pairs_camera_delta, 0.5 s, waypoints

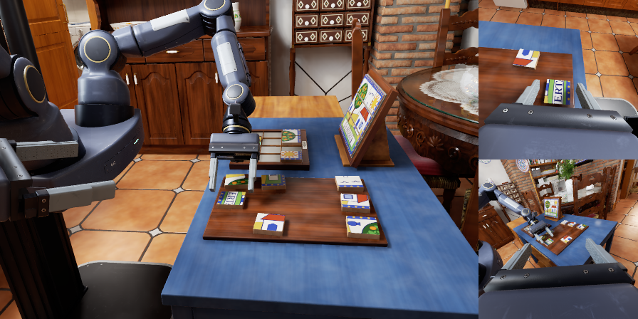R -195 11 465, 73 -9 68, 64 41 -64, 110. L -16 58 807, -8 90 -42, -99 -1 15, 74. Base. Camera 435, -5 -91 -41

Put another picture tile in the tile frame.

R: position x=+0 y=+0 z=+0 rotation rx=-0.1 ry=+0.0 rz=+0.0 | L: position x=+0 y=+15 z=+7 rotation rx=+0.0 ry=+0.6 rz=+0.3 | base forward=+0 left=+0 turn_left=+0.0
